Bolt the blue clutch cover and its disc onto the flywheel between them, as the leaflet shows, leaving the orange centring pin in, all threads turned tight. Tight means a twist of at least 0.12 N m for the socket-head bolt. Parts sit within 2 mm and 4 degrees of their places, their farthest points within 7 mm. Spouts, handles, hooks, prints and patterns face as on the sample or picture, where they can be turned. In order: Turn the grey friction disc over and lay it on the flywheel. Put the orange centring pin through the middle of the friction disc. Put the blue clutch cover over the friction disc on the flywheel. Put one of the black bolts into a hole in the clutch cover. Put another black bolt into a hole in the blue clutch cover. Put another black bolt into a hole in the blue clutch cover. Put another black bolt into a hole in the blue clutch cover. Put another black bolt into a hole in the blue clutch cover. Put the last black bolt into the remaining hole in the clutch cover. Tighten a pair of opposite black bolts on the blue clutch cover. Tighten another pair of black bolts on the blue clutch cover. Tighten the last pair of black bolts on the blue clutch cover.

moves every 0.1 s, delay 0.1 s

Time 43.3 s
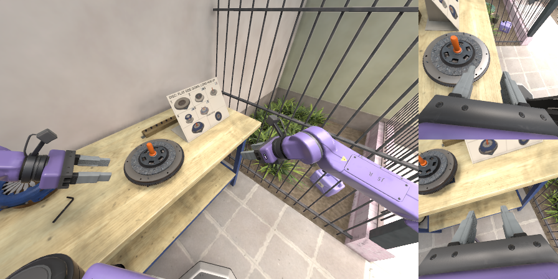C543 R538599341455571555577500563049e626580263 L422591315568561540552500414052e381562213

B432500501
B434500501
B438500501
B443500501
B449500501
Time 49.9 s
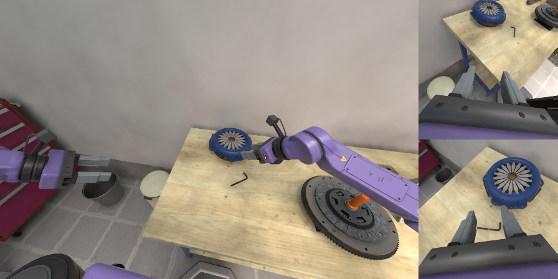C543 R538599341455571555577500563049e625580259 L422591315568561540552500414052e380562209

R508506512499495498500 L519508520500505502500
R513511520498491496500 L531514533499508503500e477497551
R516514525498489495491 L538518542499510504540e475499566
R518516528498488494500 L543519546499511505540e477505577
R519516528498487494500 L545519547500511505524e483513583
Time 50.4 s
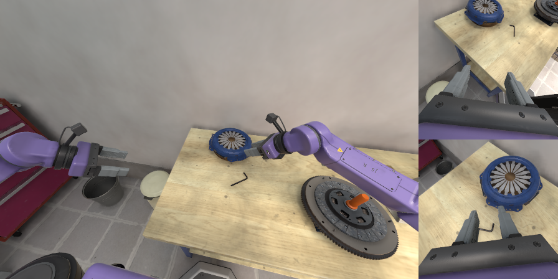C543 R542603347453574549570497571040e624581261 L432596326569565533543500410085e374562223

R519515528498487494500 L545519547500511505500e490522585
R519515528498487494500 L545519548500511505500e498532586
R520515528498487494500 L545519548500511505500e508539586
R520515529498487494500 L545519549500511505500
R520515528498487494500 L545520548500511505500
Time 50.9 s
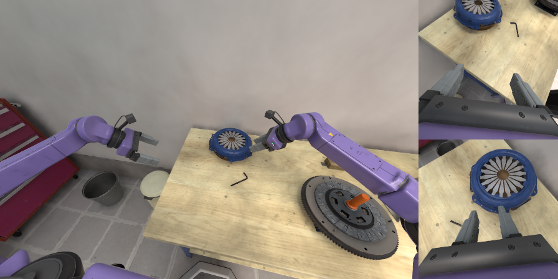C543 R550609359452580537555495583040e620581267 L451604345568570520527502404093e370571259

R520515528498487494500 L545519548500511505500
R520515528498488493500 L545519548500511505500
R520515528498488493500 L545519548500511506500
R520515528498487493500 L545519548500511506500
R520515529498487494500 L545519548500512506500
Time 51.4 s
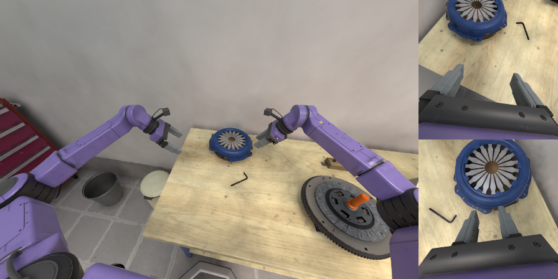C543 R559616371454585525538494592040e611579277 L470612366566575508510502401093e385585291

R519515528498488494500 L544519548500512505500
R518513526499489494500 L544519548500511505500
R515511520499491495500 L541519546500510505500
R512508514500493496500 L538517542501510505500
R508504508 L532514535501508505500
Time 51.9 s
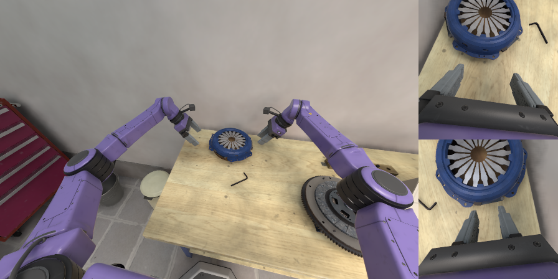C543 R566622382457589515521494598040e593576289 L488621386561579496493501400093e413585312

L525510527501506504500
L515505516
L507502508501502501500
hold
hold
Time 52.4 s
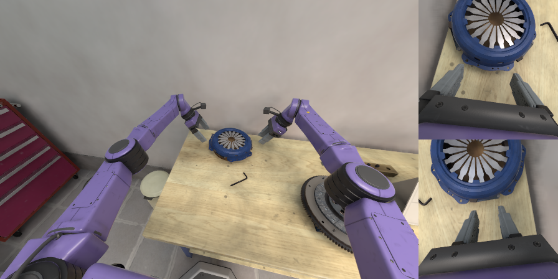C543 R567623383458590514519494598040e586575292 L496624394557582492485501401093e439580319

hold
hold
R500508498 L500507499501499503500
R498517497 L499516498501499506500
R497527497 L498526498502500509500
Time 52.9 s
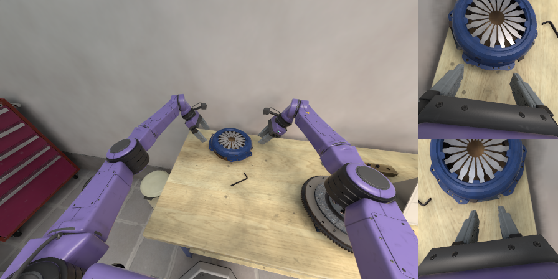C543 R567624383458590514519493598040e587576292 L497625394556583493485501401093e441580319

R497531499 L499530499502500510500
R498529501 L500528501501500509500
R498524503 L500523502501500508500
R495517503 L503517501
R493512503 L506512499
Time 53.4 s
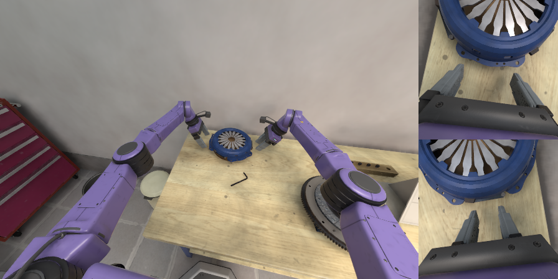C543 R566635383458590514519494598040e587581291 L496636394545589494485501401093e444583318

R490507502 L509507498
R489503502 L511503498
R488501502 L512500498
R488499502 L512499498
R489494501500499500500 L511494498
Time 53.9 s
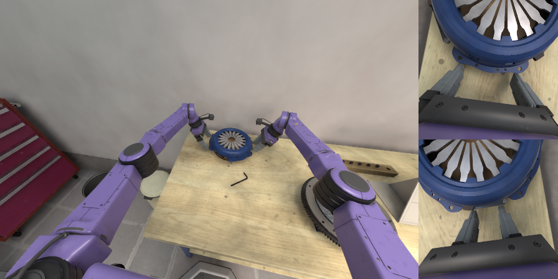C543 R563638384458590514519494598040e583583293 L499639394543590495485501401094e448584318

R489488501 L511488498
R489479501 L511478498
R489470499 L511470496
R488470497 L511469494
R488476495 L510475492
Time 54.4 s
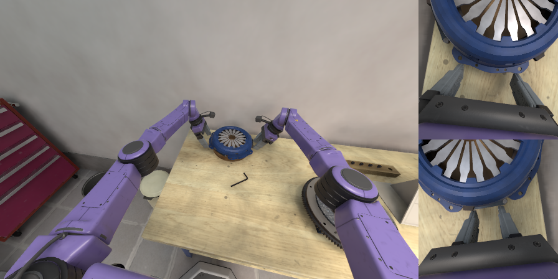C543 R563634383461591513519494598040e582580290 L499635393541591494485500401094e448581316

hold
hold
hold
hold
hold
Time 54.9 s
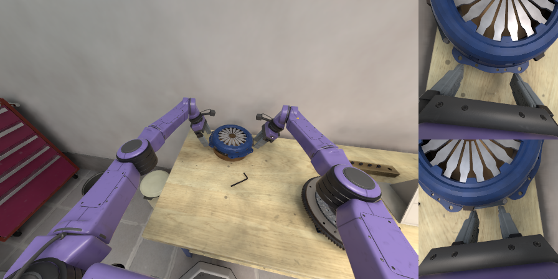C543 R563632383461591513519494598040e583579291 L499633393541591494485500401094e447580316

R483480494501500504500 L509479492
R478470492 L506470490500501496500
R469457486501501504500 L498457485500502496500
R461449478501501504500 L490449479500503496500
R452447471501502504500 L482446473500503495500
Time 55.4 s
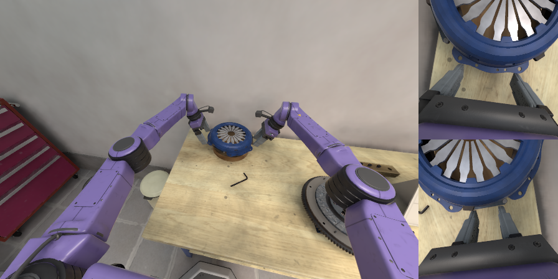C543 R560626381461591513520494598040e587577289 L496627392540592494484500401094e442578317

R447449467501502504500 L477448469500503495500
R443456464501502504500 L473455466500503495500
R441461463501502504500e513494493 L470460465500504495500e446495485
R439466462501502504500 L469465464
R438469460500502505500 L468468462500504495500
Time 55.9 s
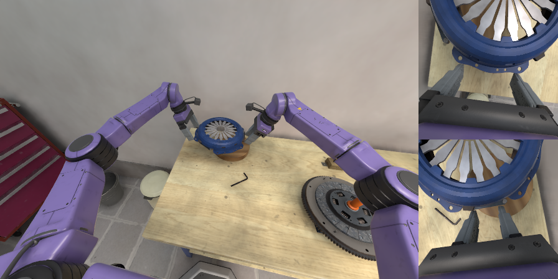C543 R543610369463591516524493597040e598571285 L480612382539592492480500402094e420573314

R437473459500502505500 L467472461
R437476459501502505500 L466475460500504495500
R436479459501502505500 L466478460
R436481459501502505500 L466480460500504495500
R437483459501502504500 L466482460
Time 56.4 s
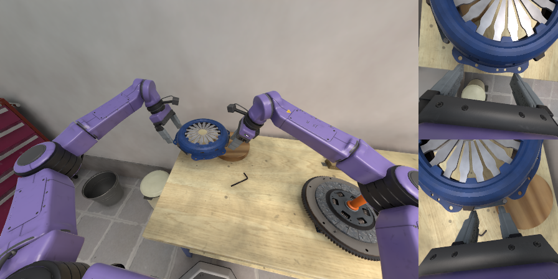C543 R523604354463591517528494596040e600569284 L460605370539592491476500403094e400571304

R437484459501502504500 L467484459500504495500
R437486459501502505500 L467485459
R437488459501502505500 L467486459499504494500
R437489460501502505500 L467488459
R438490461501502505500 L467489460499503494500
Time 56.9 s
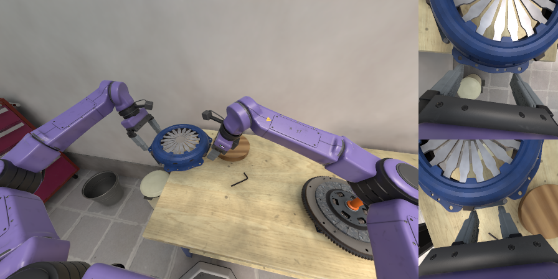C543 R502601338464592518532494594040e594567287 L440602357538592489472501404094e385571290

R441491463502502505500 L470490462499503495500
R445492466 L474491464499503495500
R454492473502501505500 L483491469
R463492480 L491492475499502495500
R474492489502500506500 L502491482
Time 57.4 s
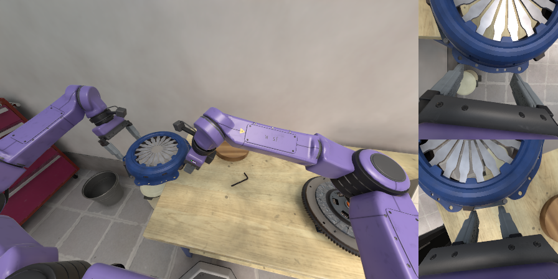C543 R483600325466592519536494593040e584564291 L423602345538592488468501405094e376572276

R482493495
L515492490499500494500
L516492491
hold
hold
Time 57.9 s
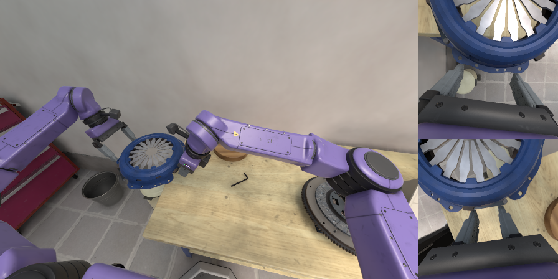C543 R480601322465592519536494593040e580563291 L420602343538592488468500405094e374573272

R490492500 L514492493
R492492500 L513492493
hold
L513491493
hold
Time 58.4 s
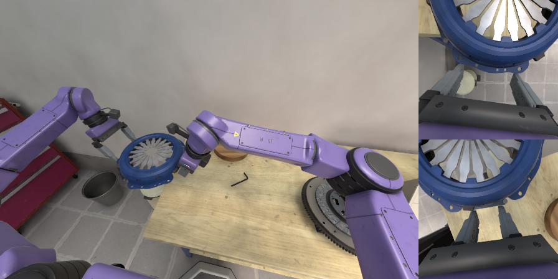C543 R480600322465592519536494593040e581563291 L420602343538592487468500405094e374573272

hold
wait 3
B499500500
B497500500
B496500500
B496500500
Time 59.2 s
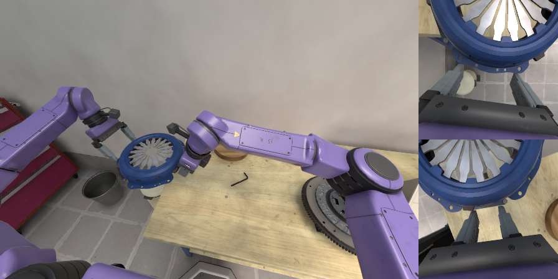C543 R480600322465592519536494593040e581564291 L420602343538591487468500405094e374573272

B495500500
B494500500
B494500500
B493500500
B492500500
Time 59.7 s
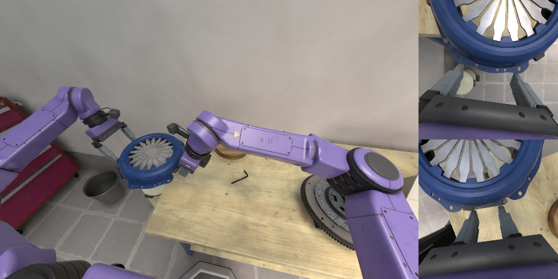C543 R480600322465592519536494593040e581564292 L420601343538591487468500405094e374573273

B491500500
B491500500
B490500500
B490500500
B490500500
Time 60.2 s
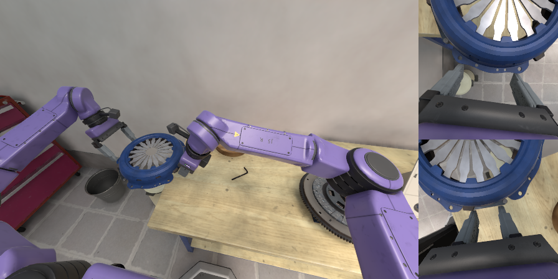C543 R480600322465592519536494593040e581564292 L420601343538591487468500405094e374573273

B490500500
B489500500
B489500499
B489500499
B489500500
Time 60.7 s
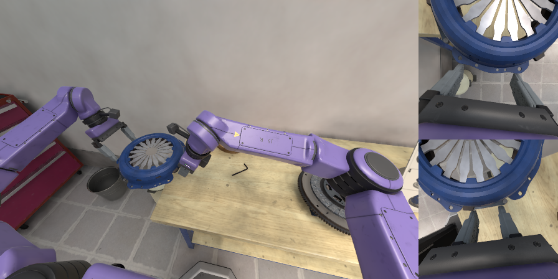C543 R480600322465592519536494593040e581564292 L420601343538591487468500405094e375573273

B489500500
B490500500
B490500500
B491500500
B491500500
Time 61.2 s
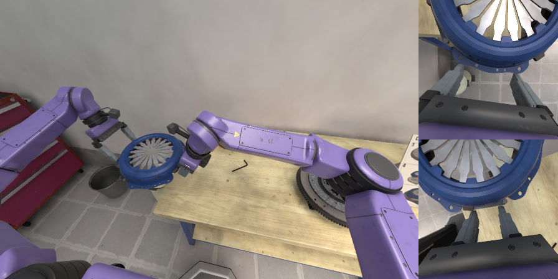C543 R480600322465592519536494593040e581564292 L420601343538591487468500405094e375573273

B491500500
B492500500
B493500500
B494500500
L513492494 B494500500
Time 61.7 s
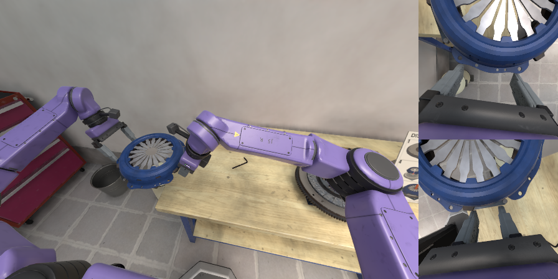C543 R480600322465592519536494593040e581564292 L420601343538591487468500405094e374573273

B495500500
B496500500
B497500500
hold
B499500500
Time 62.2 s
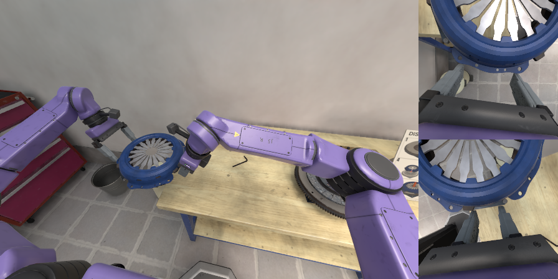C543 R480600322465592519536494593040e581564292 L420601343538591487468500405094e374573273

hold
B498500500
B497500500
B496500500
B495500500
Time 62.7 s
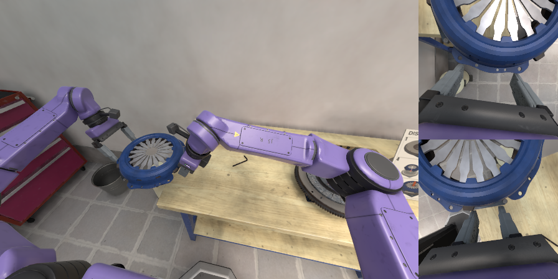C543 R480600322465592519536494593040e581564292 L420602343538591487468500405094e374573272

B494500500
B493500500
B492500500
B491500500
B490500500
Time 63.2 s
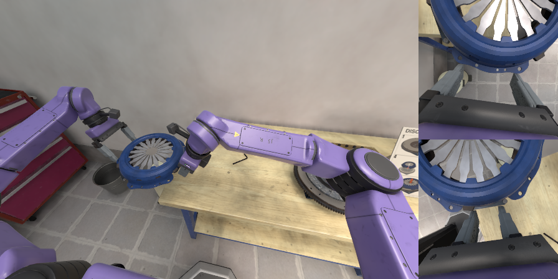C543 R480600322465592519536494593040e581564292 L420602343538591487468500405094e374573273

B489500500
B489500500
B490500500
B490500500
B490500500
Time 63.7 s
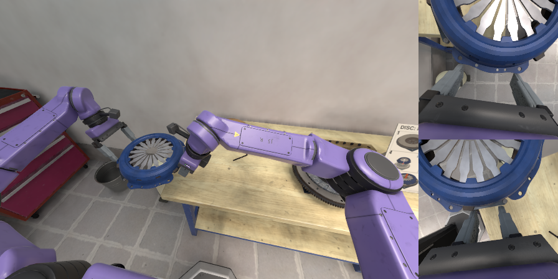C543 R480600322465592519536494593040e581564292 L420601343538591487468500405094e375573273

B491500500
B491500500
B492500499
B493500499
B494500500
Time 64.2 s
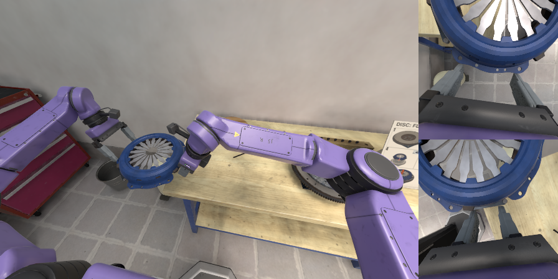C543 R480600322465592519536494593040e581564292 L420601343538591487468500405094e375573273

B495500500
hold
B499500500
hold
B500500498
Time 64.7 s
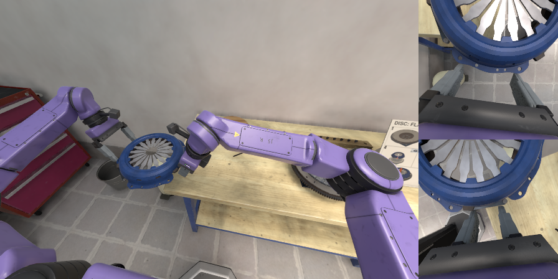C543 R480600322465592519536494593040e581564292 L420602343538591487468500405094e374573272

B500500496
B500500494
B500500492
B500500489
B500500487
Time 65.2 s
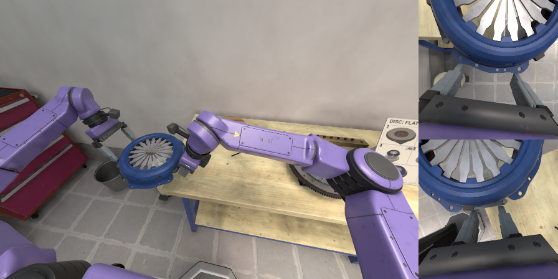C543 R480600322465592519536494593040e581564292 L420602343538591487468500405094e374573272

B500500486
B500500486
B500500485
B500500483
B500500482
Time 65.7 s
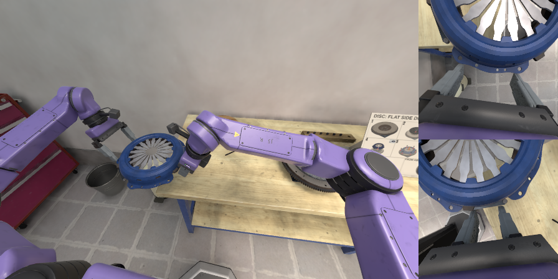C543 R480600322465592519536494593040e580564292 L420602343538591487468500405094e374573271

B500500483
B500500483
B500500483
B500500484
B500500485
